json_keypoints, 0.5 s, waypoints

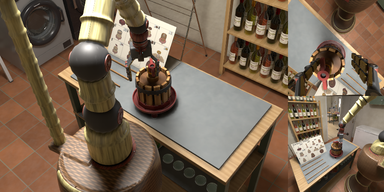R 471 116 252, 0 -1 -100, -55 83 -1, 110. Base. Camera -533 -540 1315, 59 39 -71, 49 -87 -7
{"arm": {"points": [471.0, 117.0, 372.2, 507.3, 61.9, 252.8, 435.5, 169.9, 251.6]}, "base": [0.0, 0.0, 0.000]}

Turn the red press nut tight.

{"arm": {"points": [524.7, 125.4, 384.4, 548.0, 68.9, 265.0, 502.4, 179.6, 263.8]}, "base": [0.0, -0.2, 0.000]}
